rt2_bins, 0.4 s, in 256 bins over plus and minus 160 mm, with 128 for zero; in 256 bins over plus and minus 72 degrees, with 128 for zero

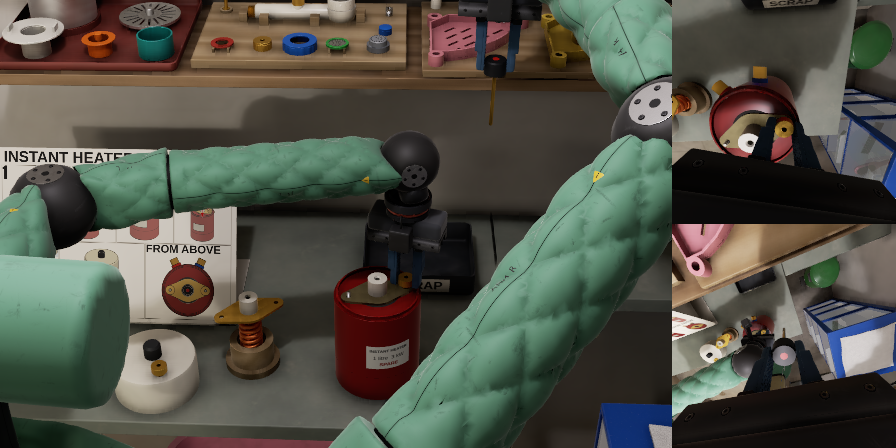R 879 -375 526, 0 1 -100, 0 -100 -1, 30. L 804 -263 189, 0 0 -100, -17 -99 0, 24. Camera -481 -396 1182, 81 15 -57, 17 -98 -2

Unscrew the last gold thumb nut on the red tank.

0 128 128 128 128 128 128 255 128 128 128 128 128 211 255
